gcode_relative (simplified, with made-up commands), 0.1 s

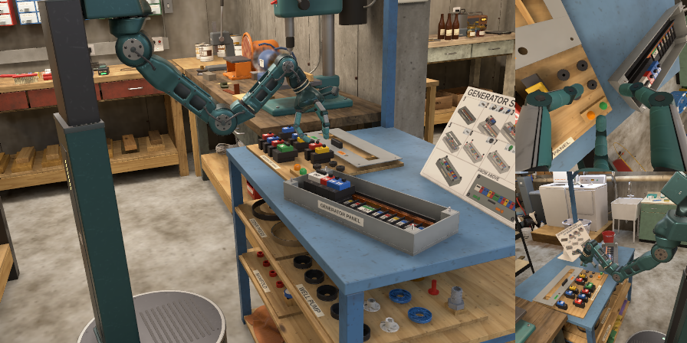R 560 -259 136, -3 -54 -84, -87 -39 29, 62, tips 0 -39 153, 34 20 152, -34 20 152. Base. Camera -309 -1545 576, 42 84 -34, 88 -47 -6

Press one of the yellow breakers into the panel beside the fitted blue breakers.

G91 G1 X10.0 Y27.1 Z0.5 A-0.5 B-0.1 C-0.8 S62.4
